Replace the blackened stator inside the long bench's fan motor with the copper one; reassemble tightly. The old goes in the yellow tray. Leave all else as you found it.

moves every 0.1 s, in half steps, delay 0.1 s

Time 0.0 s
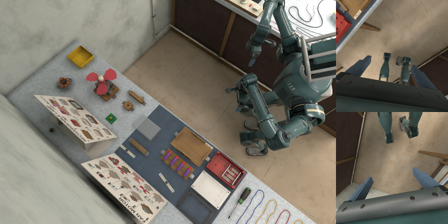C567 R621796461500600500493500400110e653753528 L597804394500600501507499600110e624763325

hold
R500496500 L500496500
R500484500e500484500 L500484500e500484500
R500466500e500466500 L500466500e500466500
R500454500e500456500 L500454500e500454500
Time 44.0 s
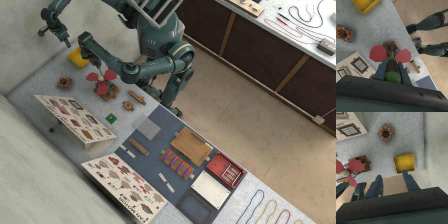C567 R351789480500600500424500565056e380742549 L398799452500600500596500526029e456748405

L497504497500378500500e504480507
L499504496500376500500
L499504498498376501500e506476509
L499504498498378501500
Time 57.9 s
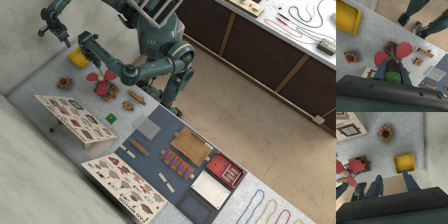C567 R351789480500600500424500565056e380742549 L398798452500600500576500435029e455753404

L504500499502620499500
L501504498502600499500
L499508498500566500500
L500506500500492500500e503496497
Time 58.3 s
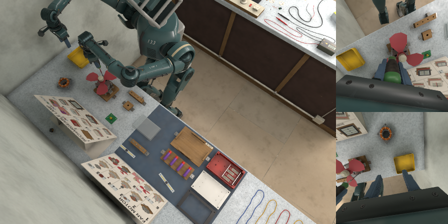C567 R351789480500600500424500565056e380742549 L398799452500600500508500400029e454757403

L501504502500422500500e502486501
L499504502500386500500
L497504503500378500500
L496504501500378500500e500486506
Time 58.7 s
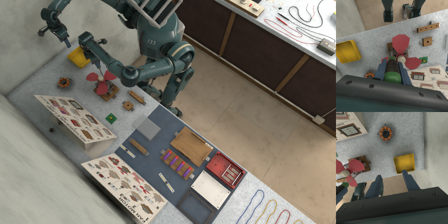C567 R351789480500600500424500565056e380742549 L398799452500600500558500419029e455754403

L496504501500378500500
L498504501500378500500e503484503
L498504499500378500500
L498504499500378500500e503482505
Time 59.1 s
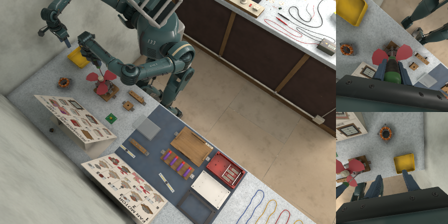C567 R351789480500600500424500565056e380742549 L398799452500600500600500494029e455751404

L498504499500378500500
L498504499498376501500
L498504499500376500500e503480505
L499504496500378500500
